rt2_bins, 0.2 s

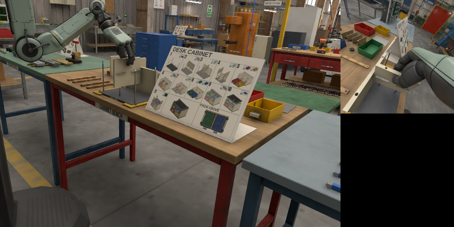R 502 -48 1034, 24 6 -97, 33 -94 2, 7, tips 19 42 149, 31 67 151, 8 69 150, -13 52 68. Base. Camera 129 -1229 1233, 43 83 -34, 90 -44 6

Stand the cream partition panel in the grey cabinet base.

0 128 129 127 128 128 125 255 128 128 128 128 128 128 128 128 128 128 128 128 128 128 128
